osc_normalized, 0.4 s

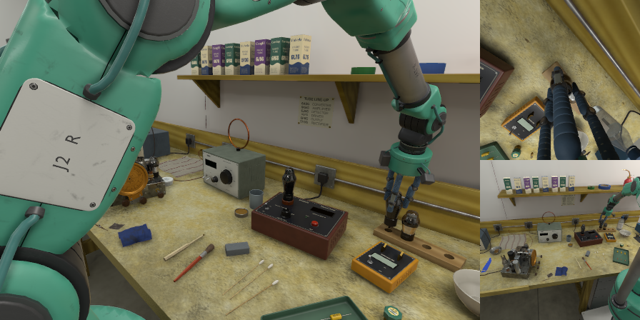R 912 -209 125, 24 9 -97, 96 -14 23, 47. Camera 26 -276 505, 75 59 -31, 62 -78 0

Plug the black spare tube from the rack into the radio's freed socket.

[-0.211, 0.097, 0.377, 0.014, -0.029, -0.137, 0.45]
